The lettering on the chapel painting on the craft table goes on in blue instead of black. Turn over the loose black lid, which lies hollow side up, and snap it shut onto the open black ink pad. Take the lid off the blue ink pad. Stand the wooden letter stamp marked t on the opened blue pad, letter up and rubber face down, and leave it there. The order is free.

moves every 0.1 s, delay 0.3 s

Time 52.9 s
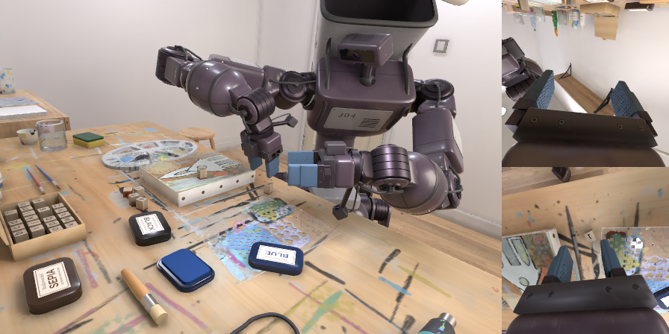C522 R513581448519595525576502435048e443524495 L520558393401510510489490401094e625586442

R504521503501492499500
R501525501500497499500 L500500500
R500523500
R500518500500500500500
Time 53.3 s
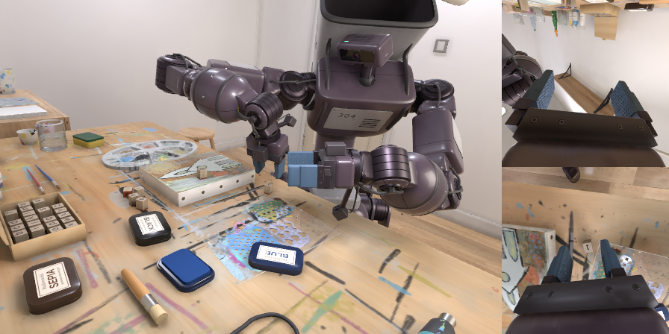C522 R516586450516593532589500455048e443530491 L520558394401510510489490401094e625586441

R500510500
hold
R500500499
hold
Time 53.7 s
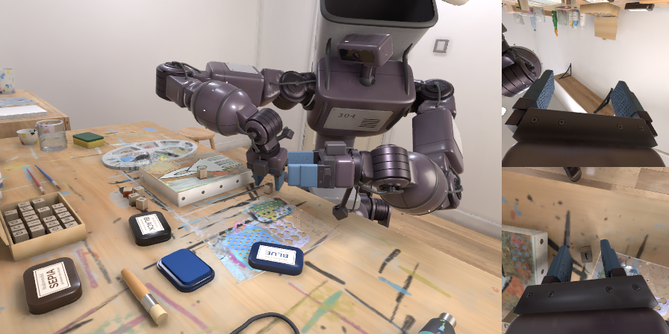C522 R516593450516593532589500455048e443534490 L520558394401510510489490401094e625586441

hold
hold
R500500500500500500460
R500500500500500500460
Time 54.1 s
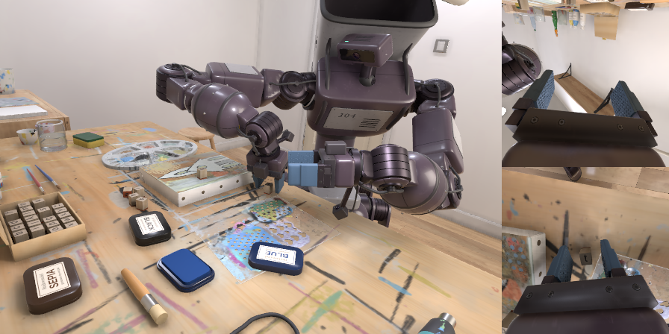C522 R516594450516593532589500455048e443534490 L520558393401510510489490401094e625586441

R500500500500500500460
R500500500500500500462
hold
hold
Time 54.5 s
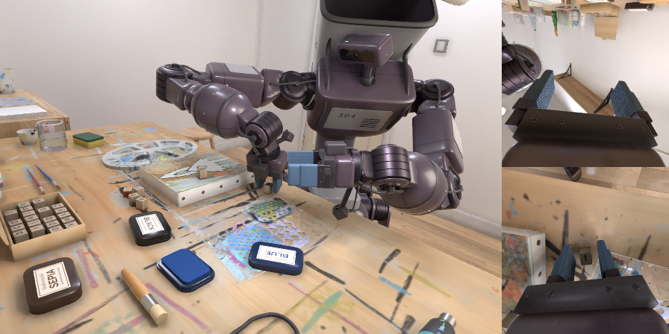C522 R516594450516593532589500455018e443534490 L520558393401510510489490401094e625586441

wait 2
R500498500
R500488500
R500476500
R498465496500502500500
R494461489500504500500
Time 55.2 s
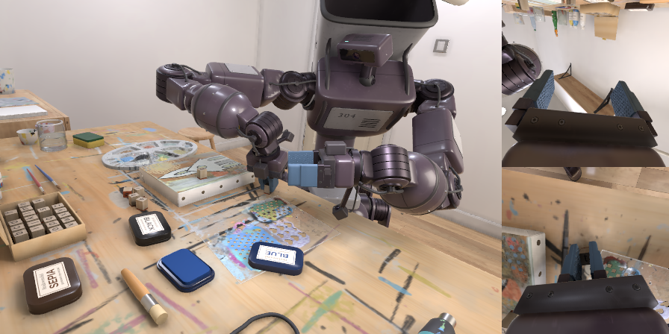C522 R516593450516593532589500455016e443534490 L520558393401510510489490401094e625586441

R487471472500510500500
R481485457500516500500
R477497448501520500500
R475500446500520500500e505513485
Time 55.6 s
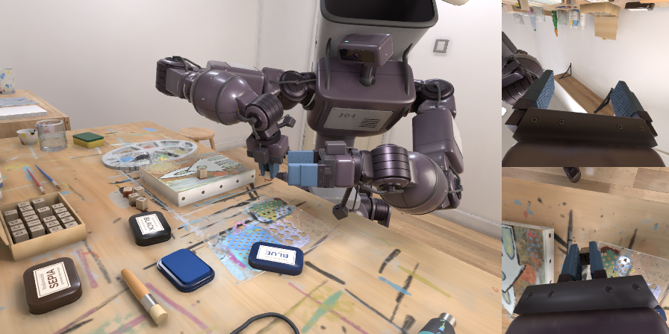C522 R515580447517594531588500452016e443528491 L520558394401510510489490401094e625586441

R475501446500520500500
R475501446499521500500
R475503446500521500500
R475502446499521500500
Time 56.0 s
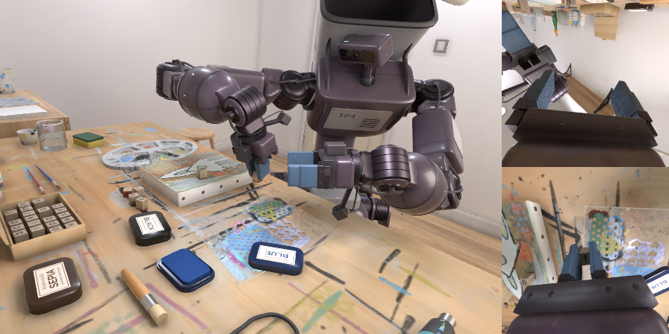C522 R505578426525593526572500430016e445534485 L520558393401510510489490401094e625586442

R476501446500520501500
R475501446499520501500
R476502445500521501500
R475502446499521500500
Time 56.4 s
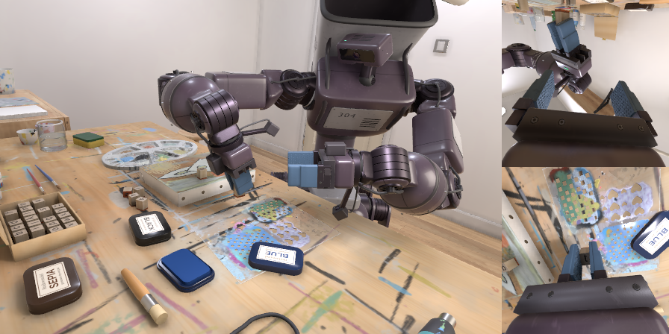C522 R494578402532593517546500411016e450541476 L520558394401510510489490401094e625586442

R475502446500521500500e525504466
R475503447500520501500
R479509453499517501500
R484516463499514501500
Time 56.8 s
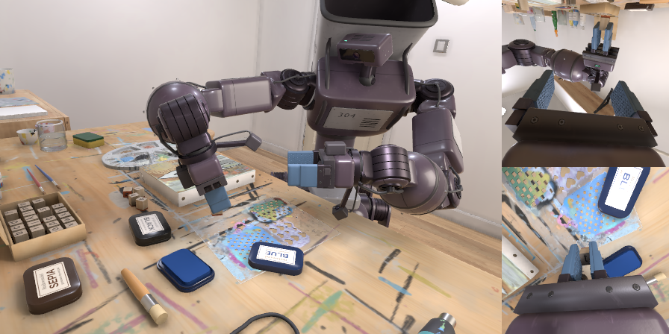C522 R484578381536593507520500402016e458545463 L520558394401510510489490401094e625586442

R490521479
R496520491
R499514498499501501500
hold
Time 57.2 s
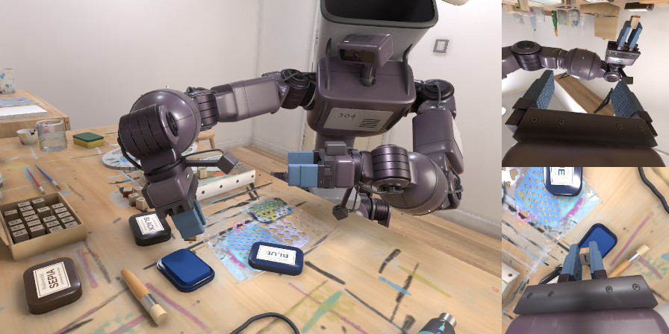C522 R478582367537593501501500400016e469546452 L520558394401510510489490401094e625586441

R500501500
hold
hold
R500501500
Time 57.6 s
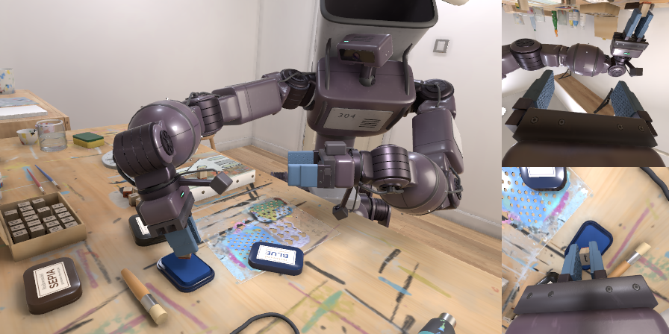C522 R477586365536593499500499400016e469548452 L520558393401510510489490401094e625586441

R500503500
R500505500
R500507500
R500506500
